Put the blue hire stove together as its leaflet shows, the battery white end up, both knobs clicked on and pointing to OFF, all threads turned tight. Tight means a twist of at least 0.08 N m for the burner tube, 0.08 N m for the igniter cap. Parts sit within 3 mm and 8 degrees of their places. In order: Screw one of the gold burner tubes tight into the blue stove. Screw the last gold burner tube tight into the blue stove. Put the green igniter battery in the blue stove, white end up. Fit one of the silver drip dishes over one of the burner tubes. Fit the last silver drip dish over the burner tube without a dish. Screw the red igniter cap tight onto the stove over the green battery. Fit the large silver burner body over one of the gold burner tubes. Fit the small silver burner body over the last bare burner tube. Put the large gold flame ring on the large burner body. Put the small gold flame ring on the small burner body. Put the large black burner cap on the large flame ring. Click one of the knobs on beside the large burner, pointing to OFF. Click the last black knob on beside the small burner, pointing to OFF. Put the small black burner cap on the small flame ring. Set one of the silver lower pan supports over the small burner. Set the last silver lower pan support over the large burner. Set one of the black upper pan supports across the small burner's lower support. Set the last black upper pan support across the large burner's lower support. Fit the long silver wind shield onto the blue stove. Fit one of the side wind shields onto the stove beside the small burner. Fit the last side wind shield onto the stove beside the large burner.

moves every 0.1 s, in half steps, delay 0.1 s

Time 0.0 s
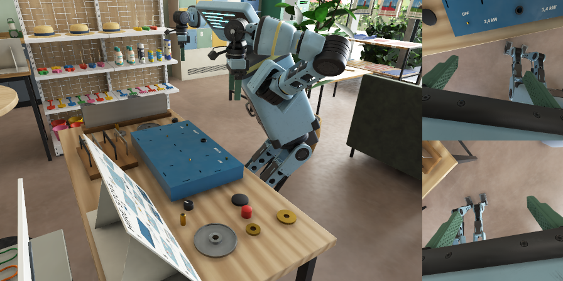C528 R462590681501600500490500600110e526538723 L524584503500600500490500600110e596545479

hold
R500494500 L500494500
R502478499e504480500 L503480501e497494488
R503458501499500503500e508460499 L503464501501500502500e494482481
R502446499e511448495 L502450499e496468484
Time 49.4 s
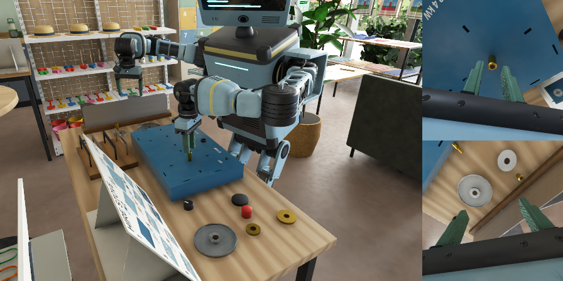C528 R409611571496600508400496496086e424566642 L484622477499600500461500408030e549567436

R454558499518466506500 L514416492500486500500e513454499
R454558499519466505486 L527424482502474499500e529460492
R452560500519464505500 L543440474502458499500e546468485
R452560500521466504486 L556460464500446500500e561478481
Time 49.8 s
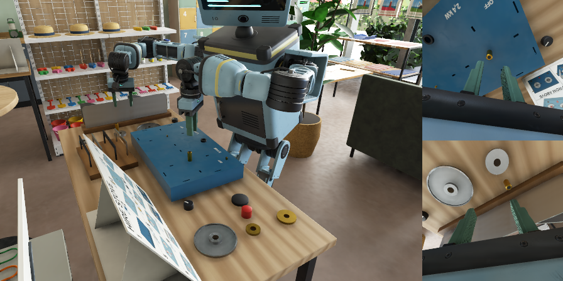C528 R398625571489597520405496469058e420567636 L490606473500600500480500402030e556558434

R455562501520468502500 L564476461500440500500e571488479
R463562500516474502500 L567490457500436500500e575494482
R478558500509484501500 L569498458499434498500e580498484
R491538499504492500500 L571498458500434500500e582500490
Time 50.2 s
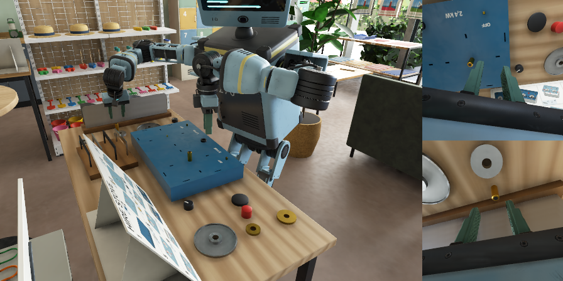C528 R391638571484594530413500451045e417570629 L504603464500600500528500404030e572556429

R498516501 L569500458500434500500e584502494
R500504500500500500497 L571502456500432500500e585506497
L571500456500432500500e583508503
L571502458501432497500e585508506
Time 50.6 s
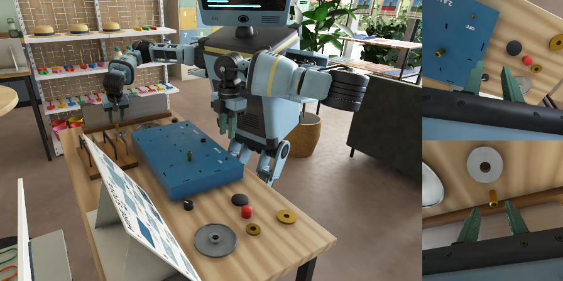C528 R390641571484594530413501450042e417570628 L520603454499600500572501431030e592558428

L569498458500434500500
L569498458500434500500
L571500456499432498500
L569500457499434498500
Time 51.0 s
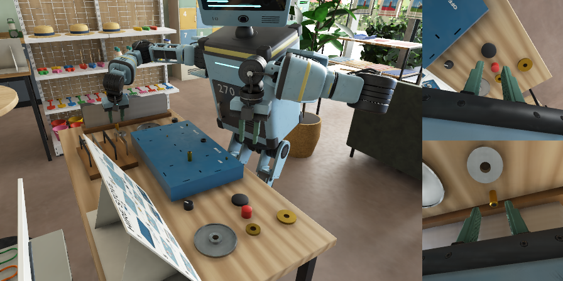C528 R390640571484594530413501450042e417570628 L535603445500600500597500476030e610560432

R500500500 L569500458500434500500
L571500458500434500500
L571500456499434498500
L562500462499440498500
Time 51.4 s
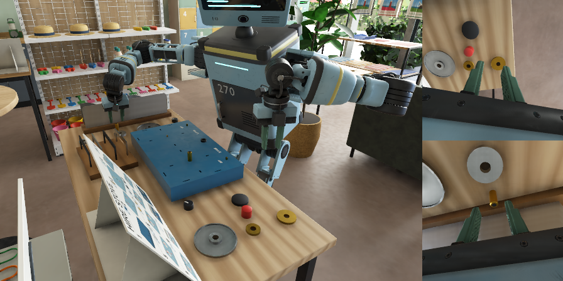C528 R390640571483594530413501450042e417570628 L551603435500600500596500527030e626564438

L547500472500454500500
L529500482500472500500
L514500492499488498500
hold
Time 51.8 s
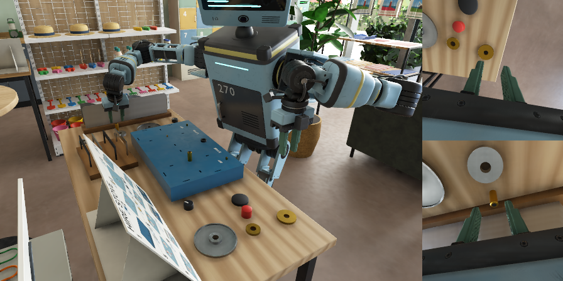C528 R390640571483594530413501450042e417570628 L558603431500600500587500549030e632566442

hold
R495520504
R490540508499500503500
R489546511
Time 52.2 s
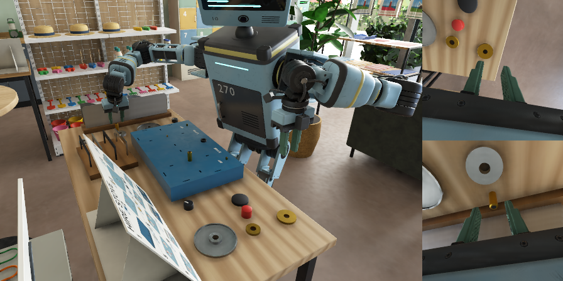C528 R389645572483594530413500450042e417571628 L558603431500600500587500549030e632566442

R492538512
R496522506
R499506503
R500500500
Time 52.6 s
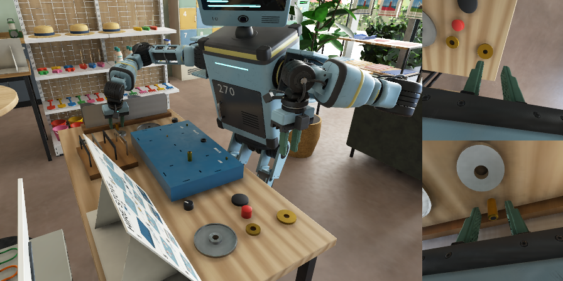C528 R388650573483594529413499450042e417573628 L558603431500600500587500549030e632566442

R500500500500500500460
hold
hold
hold
hold
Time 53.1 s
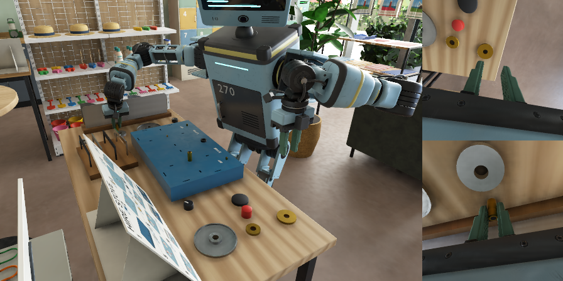C528 R388650573483594530413500450015e417573628 L558603431500600500587500549030e632566442

hold
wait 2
R500472500
R502442499
R507418497499498498500 L500500500
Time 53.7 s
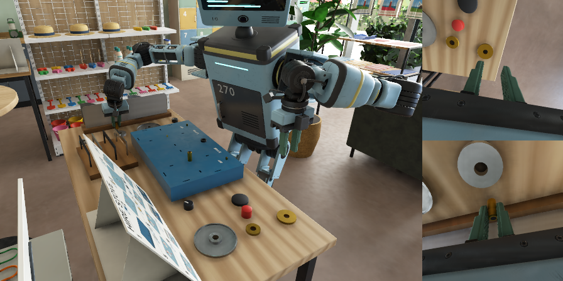C528 R388644573482594529413499450015e417571630 L558603431500600500587500549030e632566442

R514408492499492498500e505472511
R531412476498482496500
R551432466498474496500
R561458458498468496500
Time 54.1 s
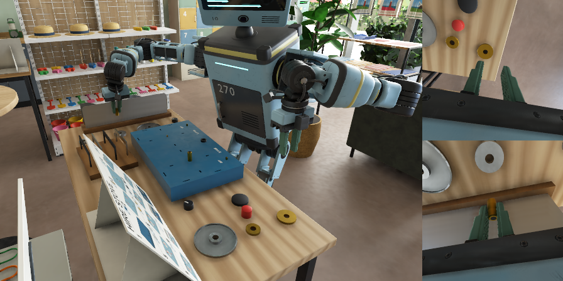C528 R395626569481595525420500440015e418566631 L558603431500600500587500549030e632566442

R563482454498466494500
R565494454498464494500
R563500454497466497500
R565502454497466497500e490492465
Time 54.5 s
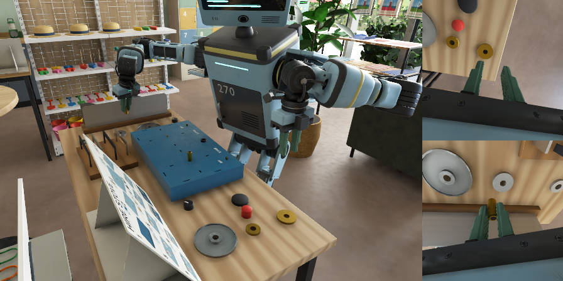C528 R409623559477596518439501421015e416566626 L558603431500600500587500549030e632566442

R565500454497464499500e489490463
R565500454497464499500e490490459
R565500454497464499500
R565500454498464501500
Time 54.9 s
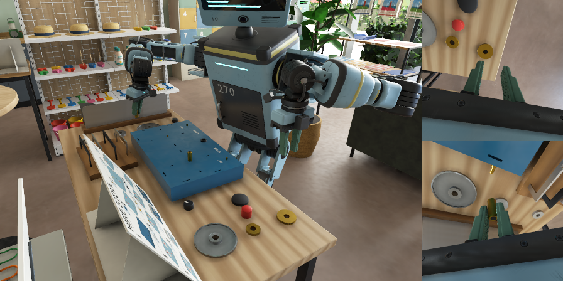C528 R424623549474596510463500407015e414563617 L558603431500600500587500549030e632566442

R565500454498464501500
R566500456501466502500
R566500456501466502500e496488428
R565500454499464503500
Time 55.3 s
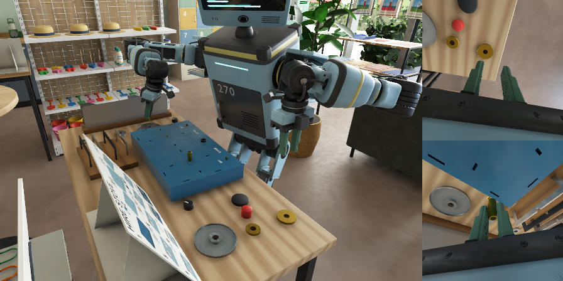C528 R438623539471596502489499401015e412562602 L558603431500600500587499549030e631566442

R563500454500464504500
R564500456500466506500
R564500456500466506500
R552510463500472504500
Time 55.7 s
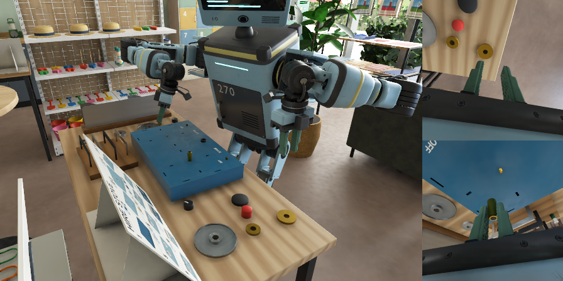C528 R452623529467594494517500401015e414561584 L558603431500600500587500549030e631566442

R537518474501480502500
R518522486
R505522496e504506488
hold
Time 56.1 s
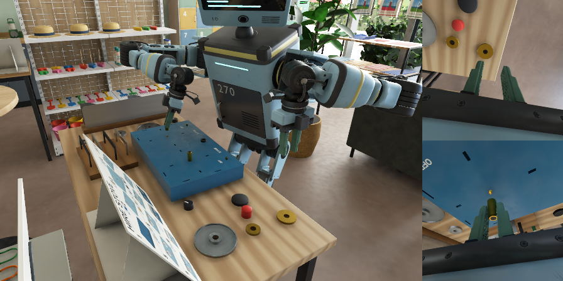C528 R457628525467594492525500403015e415563576 L558603431500600500587500549030e631566442

hold
R500500500
hold
hold
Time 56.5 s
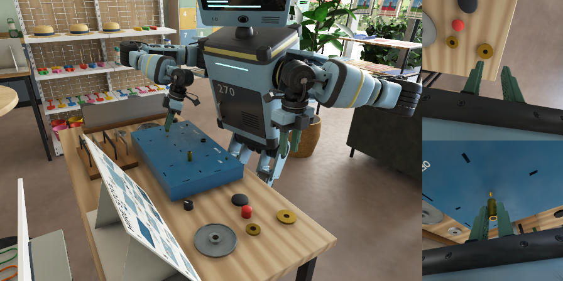C528 R457628525467594492525500403015e415563576 L558603431500600500587500549030e631566442

R500506500
R498512501
R498514501
R498514501
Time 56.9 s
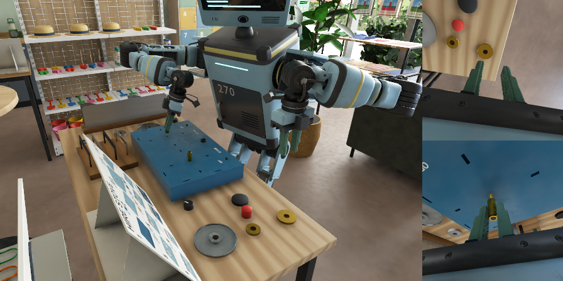C528 R457630525467594491525500403015e415564576 L558603431500600500587500549030e631566442

R498514501
R499512498
hold
R500502500
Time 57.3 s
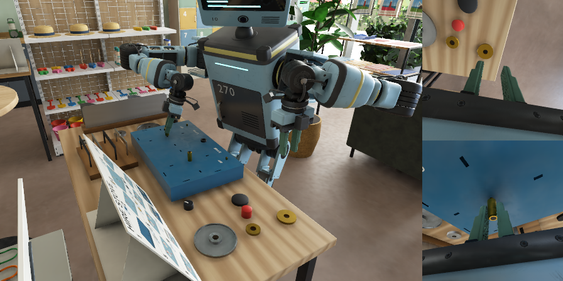C528 R457633525467594492525500403015e415566576 L558603431500600500587500549030e631566442

hold
hold
R500504500
R500508500
R500508500
